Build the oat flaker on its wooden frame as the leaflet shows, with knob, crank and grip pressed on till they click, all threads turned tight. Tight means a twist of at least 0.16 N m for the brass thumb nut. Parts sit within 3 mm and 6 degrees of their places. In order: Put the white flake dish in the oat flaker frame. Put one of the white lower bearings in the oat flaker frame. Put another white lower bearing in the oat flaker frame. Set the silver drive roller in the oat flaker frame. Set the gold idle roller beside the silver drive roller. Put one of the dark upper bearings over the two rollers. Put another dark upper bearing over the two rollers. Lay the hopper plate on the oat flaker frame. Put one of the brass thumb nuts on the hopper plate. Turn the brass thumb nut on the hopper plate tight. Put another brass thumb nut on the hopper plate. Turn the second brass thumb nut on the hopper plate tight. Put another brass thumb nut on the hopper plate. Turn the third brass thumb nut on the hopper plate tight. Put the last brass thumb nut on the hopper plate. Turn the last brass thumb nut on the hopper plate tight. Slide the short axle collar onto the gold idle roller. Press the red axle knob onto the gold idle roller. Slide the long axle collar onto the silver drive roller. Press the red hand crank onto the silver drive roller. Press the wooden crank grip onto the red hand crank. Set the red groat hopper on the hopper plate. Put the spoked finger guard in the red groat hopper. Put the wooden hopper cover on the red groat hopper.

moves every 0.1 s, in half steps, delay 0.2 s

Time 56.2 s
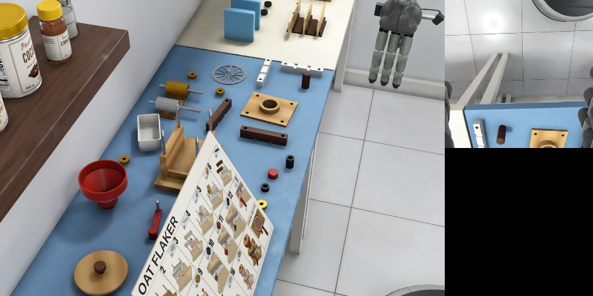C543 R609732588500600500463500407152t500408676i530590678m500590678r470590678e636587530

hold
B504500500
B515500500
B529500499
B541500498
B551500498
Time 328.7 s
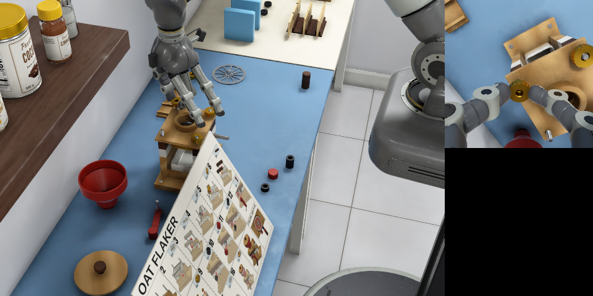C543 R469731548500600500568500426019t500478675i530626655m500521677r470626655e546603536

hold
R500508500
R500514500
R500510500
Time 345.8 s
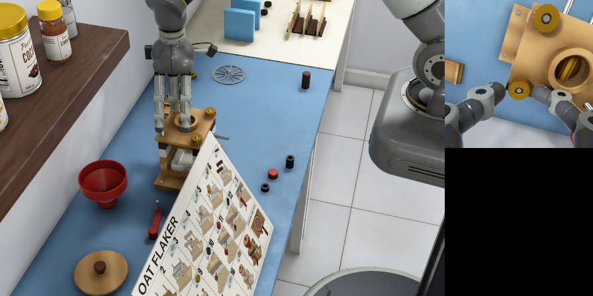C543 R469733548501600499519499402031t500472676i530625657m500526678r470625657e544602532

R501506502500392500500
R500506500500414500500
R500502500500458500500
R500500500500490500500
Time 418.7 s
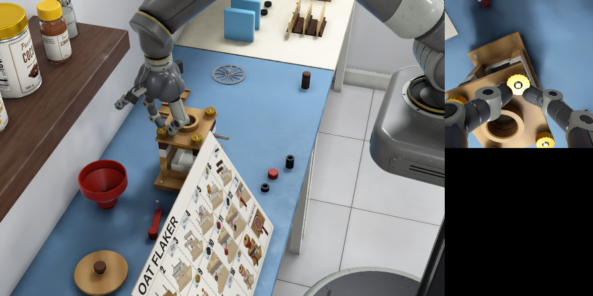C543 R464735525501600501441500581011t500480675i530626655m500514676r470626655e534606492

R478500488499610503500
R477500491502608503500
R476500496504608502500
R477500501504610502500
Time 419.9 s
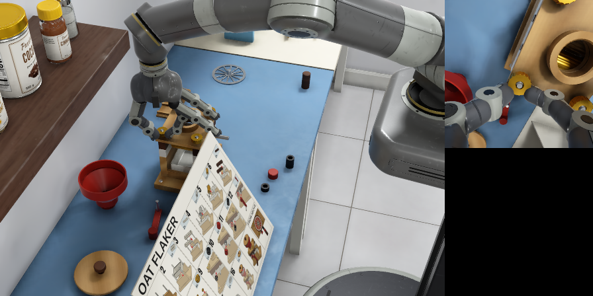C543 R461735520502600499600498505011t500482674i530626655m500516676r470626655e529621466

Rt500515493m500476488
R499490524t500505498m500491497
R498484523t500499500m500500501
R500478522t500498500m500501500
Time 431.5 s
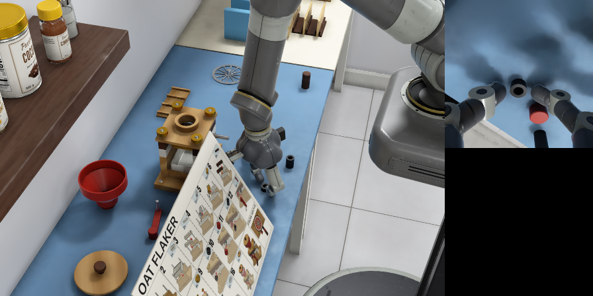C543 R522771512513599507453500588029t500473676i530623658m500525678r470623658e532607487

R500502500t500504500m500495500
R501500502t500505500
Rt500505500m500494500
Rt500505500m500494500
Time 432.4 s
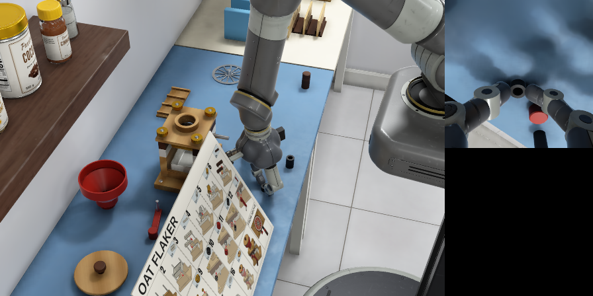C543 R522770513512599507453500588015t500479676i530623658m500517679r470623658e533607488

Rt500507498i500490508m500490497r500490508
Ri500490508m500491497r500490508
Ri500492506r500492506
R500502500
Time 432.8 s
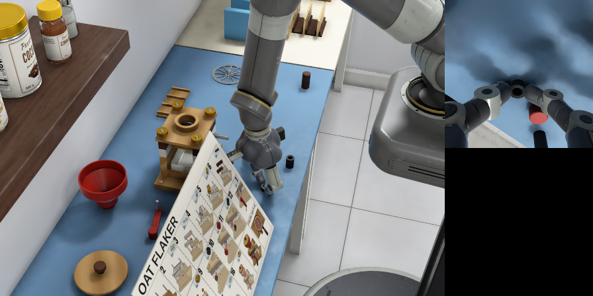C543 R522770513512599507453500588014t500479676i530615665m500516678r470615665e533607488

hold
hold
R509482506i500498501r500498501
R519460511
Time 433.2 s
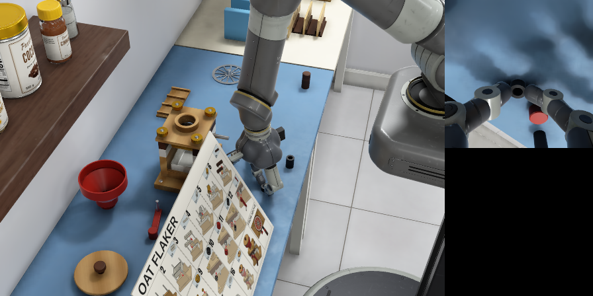C543 R522771513512599507453500588014t500479676i530610669m500516678r470610669e533607488

R529438515
R532430517i500497502r500497502
R527442513i500496502r500496502
R520460509
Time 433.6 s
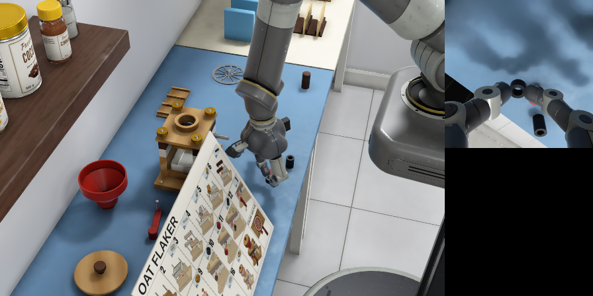C543 R527760515512599507453500588014t500479676i530607670m500516678r470607670e543597488

R509480504
Ri500496502r500496502
hold
Ri500496502r500496502
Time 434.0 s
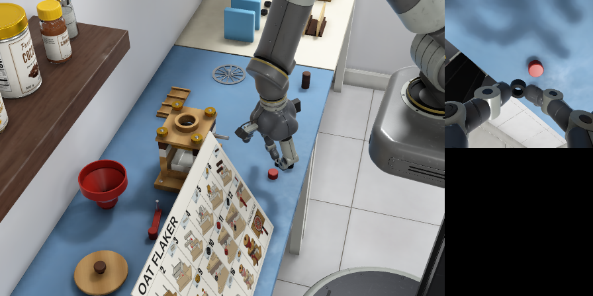C543 R530753517512599506453500588014t500479676i530603673m500516678r470603673e548592487

B499500500
Ri500497501r500497501 B491500500
B478500500
Ri500497501r500497501 B463500501
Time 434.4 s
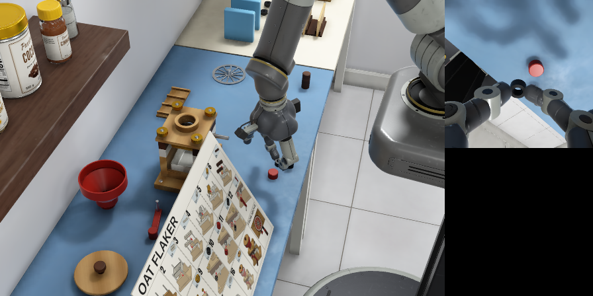C543 R531753517512599507453500588014t500479676i530599675m500516678r470599675e549593487

B452500501
B447500501
B448500501
B454500501
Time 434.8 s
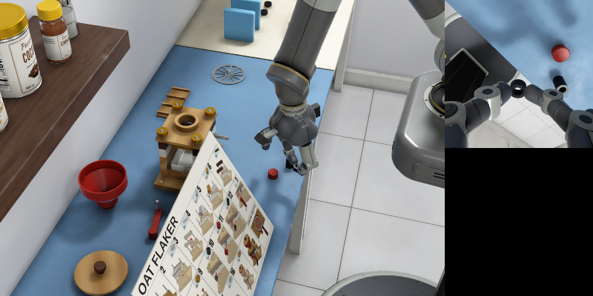C543 R547753510513599507453500588014t500479676i530596676m500516678r470596676e567593479

B464500500
B479500500
hold
R495502503
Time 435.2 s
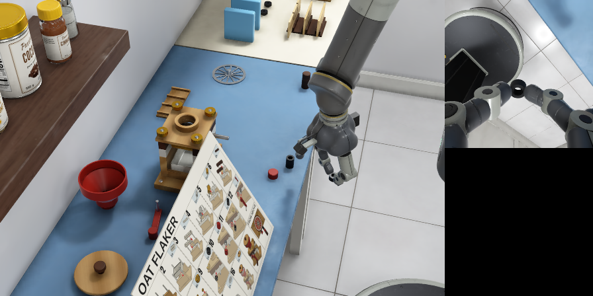C543 R564753503512599507453500588014t500479676i530596676m500516678r470596676e581593473

hold
hold
hold
hold
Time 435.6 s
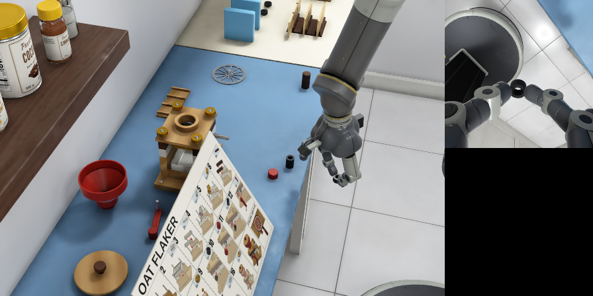C543 R564753503512599507453500588014t500479676i530596676m500516678r470596676e581593473

hold
hold
R483502504508498512500
R462504508515494524500
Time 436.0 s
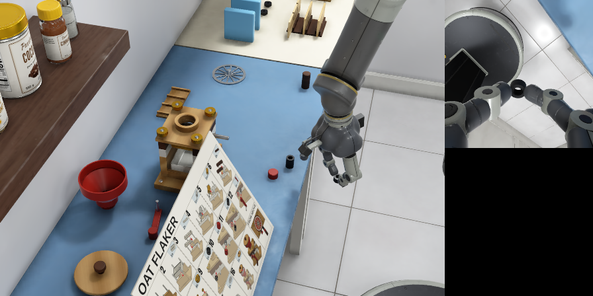C543 R564753503512599507453500588014t500479676i530596676m500516678r470596676e581593473

R444506509520492532500
R433506510526490540500
R428504513528488544500
R429502512528488544500
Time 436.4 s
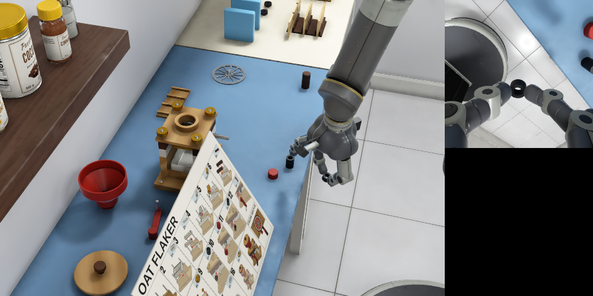C543 R554754505493598519451481585014t500479676i530595676m500516678r470596676e581593469

R430500514528488544500
R432498513525488543500
R434498512524488544500
R433496514524488544500
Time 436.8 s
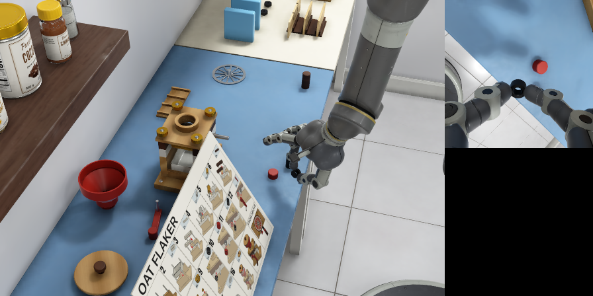C543 R538754508462585536455449573014t500479676i530595676m500516678r470596676e575600464

R434496516522486545500
R434496519520486546500
R432494520520488549500e441614464
R433492521519488552500
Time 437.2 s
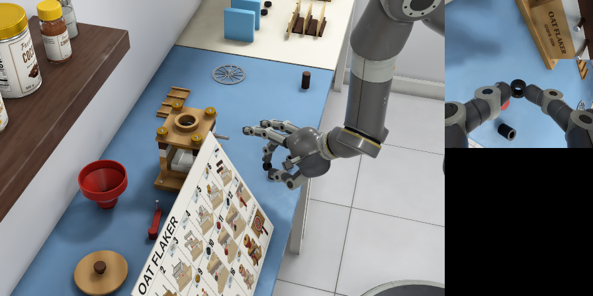C543 R523753512434562543469426560014t500479676i530595676m500516678r470596676e563617459

R433492521520488554500
R435492525519490552500
R446494520515492545500
R464494514513494535500
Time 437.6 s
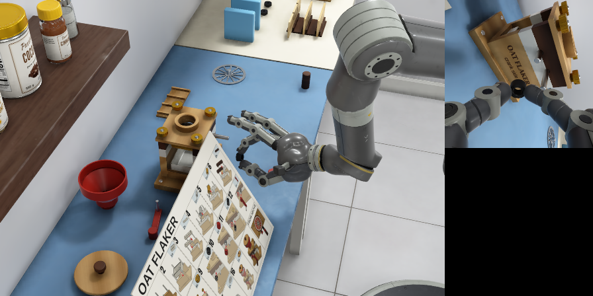C543 R507750517414527543495412547014t500479676i530595676m500516678r470596676e553643454

R482496509507496519500t500507497i500499500m500492497r500499500
hold
hold
hold
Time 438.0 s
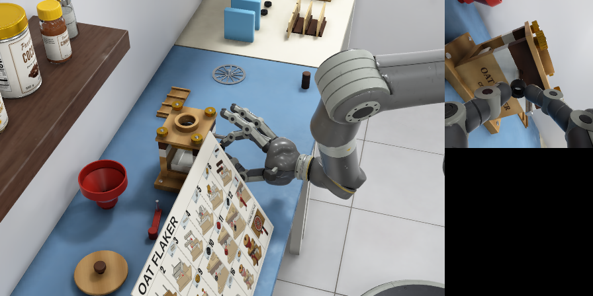C543 R500749519409507540511409541014t500479676i530595676m500516678r470595676e550654453

R491500501
R483500504498502497500
R483500506
R486500504
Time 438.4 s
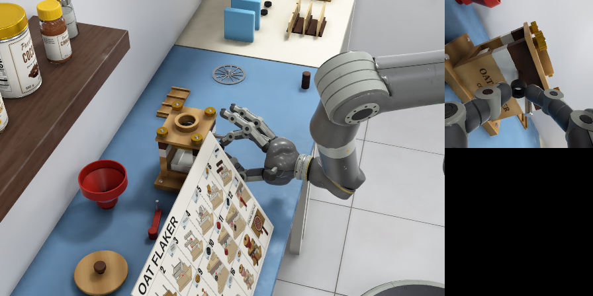C543 R499749519409507541511409541014t500480676i530594676m500517678r470594676e550653454

R489500505
R490500504
hold
hold
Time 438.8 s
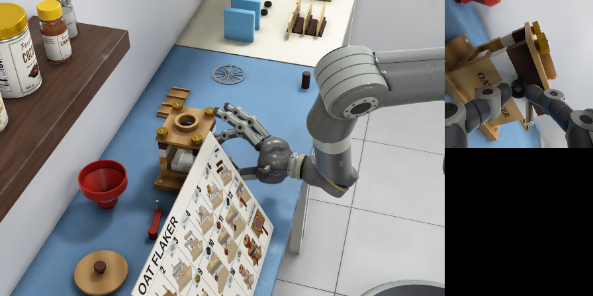C543 R496749521409508541511409541014t500480676i530594676m500517678r470594676e550653455

R500498500
hold
hold
hold
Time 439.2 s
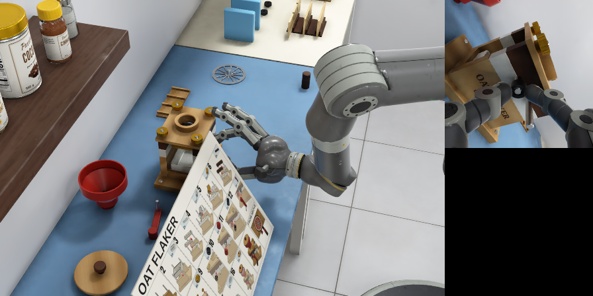C543 R496749521409508541511410541014t500480676i530594676m500517678r470594676e550652455

R494500502
R486500504
R483500506
R484500505
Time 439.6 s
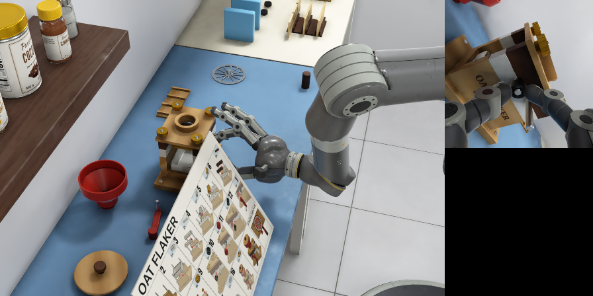C543 R494749521409508541511410541014t500480676i530594676m500517678r470594676e550652455

hold
hold
hold
Rt500505498m500493498
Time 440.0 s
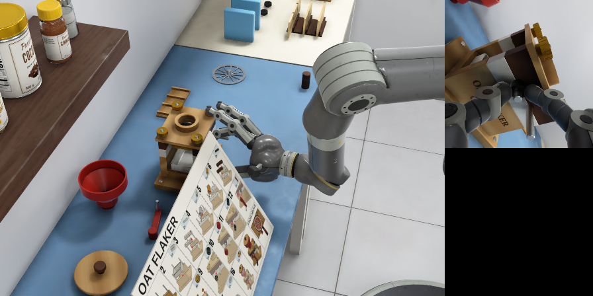C543 R492749522409508541511410541014t500480676i530594676m500517678r470594676e550652456

Rt500502499m500498499
Rt500499500m500501500
Rt500498500m500502500
Rt500497500m500503500
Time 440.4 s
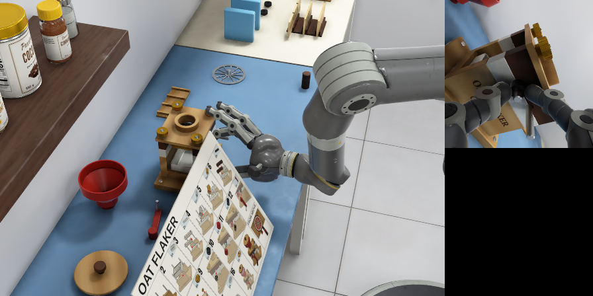C543 R492749522409508541511410541016t500479676i530594676m500518678r470594676e550652456

Rt500496500m500504500
Rt500494500i500514493m500507500r500514493
Rt500496500i500520489m500505500r500520489
Rm500504500
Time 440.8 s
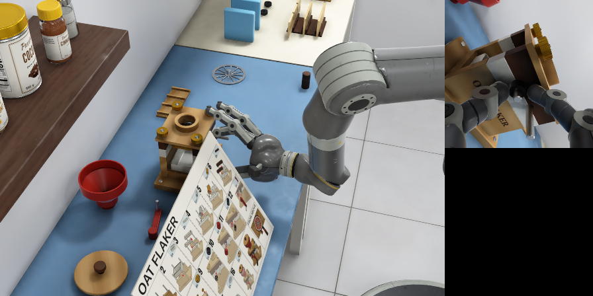C543 R492749522409508541511410541024t500475676i530597675m500522678r470597675e550652456

Ri500515490r500515490
Ri500512491m500502500r500512491
Ri500509493m500502500r500509493
Rm500502500
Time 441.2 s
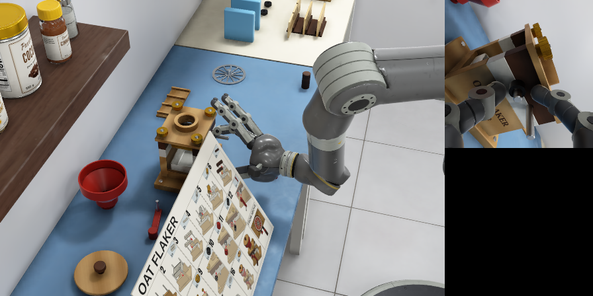C543 R492749522409508541511410541029t500473676i530620661m500525678r470620661e550652456

Ri500502498m500502500r500502498
hold
R504500500t500497500i500501499m500505500r500501499
R525500494502500499500i500503497m500506501r500503497
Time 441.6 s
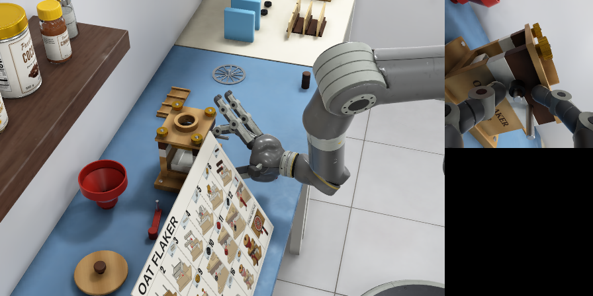C543 R492749522409508541511410541030t500473676i530622659m500526678r470623659e550652456

R545500485503500493500t500497500m500504500
R553504478508500471500m500500501
R550510475515502445500m500498500
R547518473520500435500i500504496
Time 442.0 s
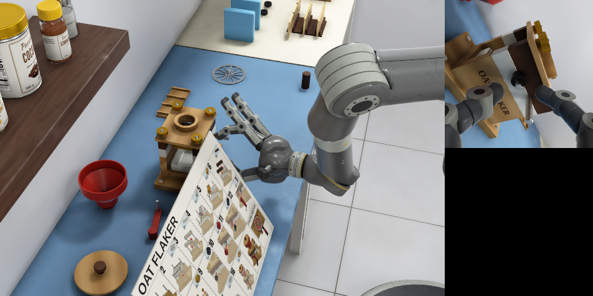C543 R500750519410515541502408538038t500470676i530622659m500530678r470622659e551648453

R544524469519498433500
R542524473515496434500
R541522479507494436500
R542520485501492438500
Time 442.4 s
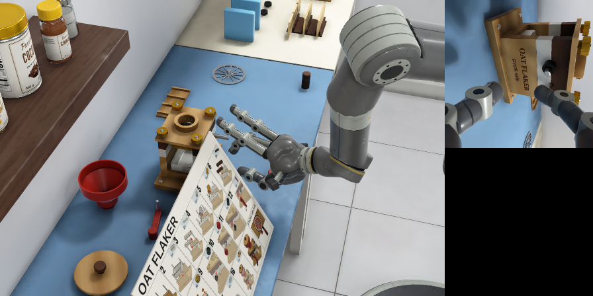C543 R510755513426549545457413525036t500469676i530622659m500529678r470622659e560628450

R542518487495490439500
R541516490490488440500
R541516493487486439500
R539512499483482440500
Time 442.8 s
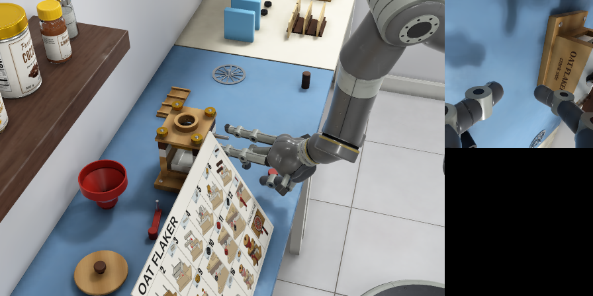C543 R520760510451578539422441520036t500469676i530622659m500529678r470622659e567612455

R535506506482480443500
R523496525481480448500
R511488540481480455500
R503492546483484466500
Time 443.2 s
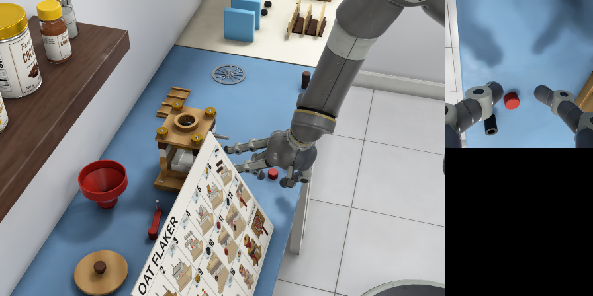C543 R529762510483596524403480511036t500469676i530622659m500529678r470622659e569604471

R499502539488490477500
R498506523492496488500
hold
hold
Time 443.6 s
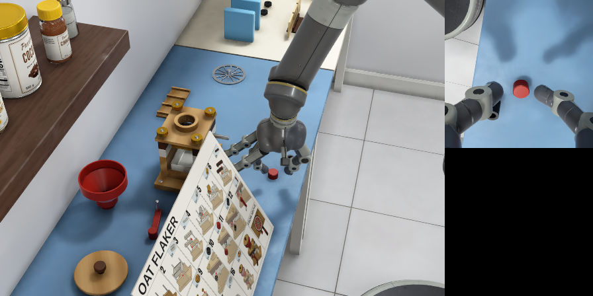C543 R530762518500599514400499503036t500469676i530622659m500529678r470622659e568605487

R499516513500500500500
R495532522
R495534522
R496526519
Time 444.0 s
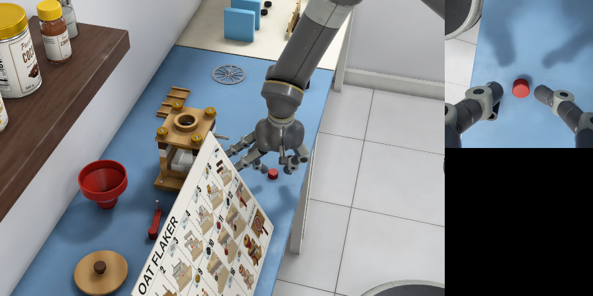C543 R529767521500599514400500503036t500469676i530622659m500529678r470622659e565608489

R498520515
R499518513
hold
hold
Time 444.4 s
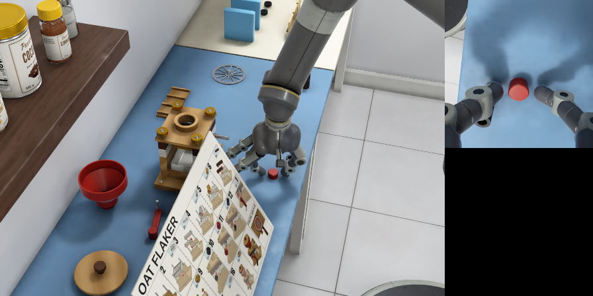C543 R529771524500599514400500503036t500469676i530622659m500529678r470622659e562612493

hold
Rt500504500i500503497m500495500r500503497
R499500498
Rm500495500
Rt500504500i500503497m500495500r500503497
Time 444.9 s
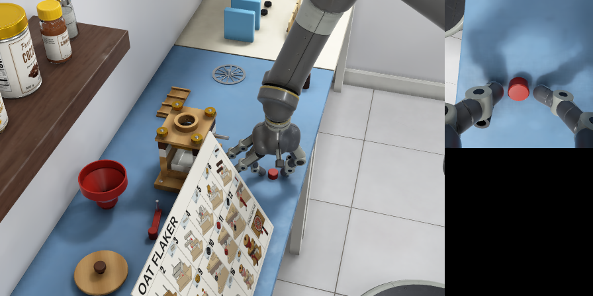C543 R529771524500599514400500503031t500471676i530622660m500525678r470622660e562612493

Rt500504500m500495500
Rt500504500m500495500
Rt500499500m500499500
Rt500508497i500502498m500486494r500502498
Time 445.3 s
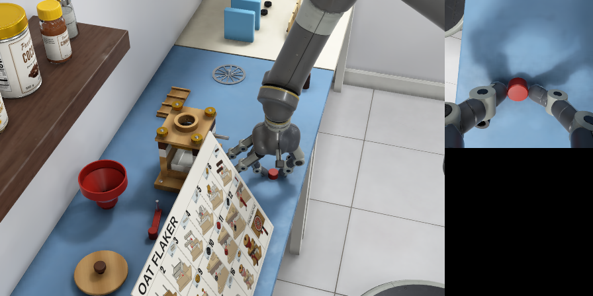C543 R528771524500599514400500503023t500474676i530621661m500521679r470621660e562612493

Rt500517493i500499501m500473487r500499501
Rt500524490i500495504m500465482r500495504
R501496497i500493505r500493506
R505478485i500492506r500492506
R507456470i500492505r500493505
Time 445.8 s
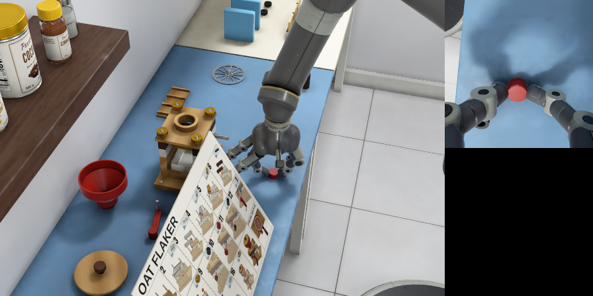C543 R528771524500599514400500503019t500476675i530617664m500518677r470617664e563612492

R510438456502500499500i500492505
R510428449503500501500
R506442458505506511500i500493504r500501499
R502462473507512522500
